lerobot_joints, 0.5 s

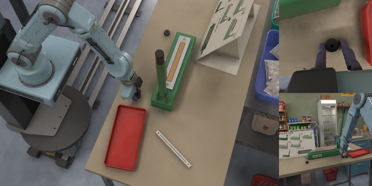R joints -5 29 -1 122 -5 9 4, 546 29 18, 35 1 -94, 1 -100 0, 31. Torso joints 457. Base. Camera 823 -599 1329, -18 42 -89, 94 34 -3
{"j1.pos": -4.5, "j2.pos": 29.2, "j3.pos": -1.0, "j4.pos": 122.4, "j5.pos": -5.3, "j6.pos": 9.3, "j7.pos": 3.7, "grip.pos": 44, "t1.pos": 457.4, "forward.pos": 0.0, "left.pos": 0.0, "turn_left.pos": 0.0}

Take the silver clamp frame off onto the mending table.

{"j1.pos": -6.9, "j2.pos": 25.7, "j3.pos": -2.5, "j4.pos": 120.2, "j5.pos": -6.4, "j6.pos": 16.6, "j7.pos": 3.7, "grip.pos": 52, "t1.pos": 457.5, "forward.pos": 0.0, "left.pos": 0.1, "turn_left.pos": 0.0}
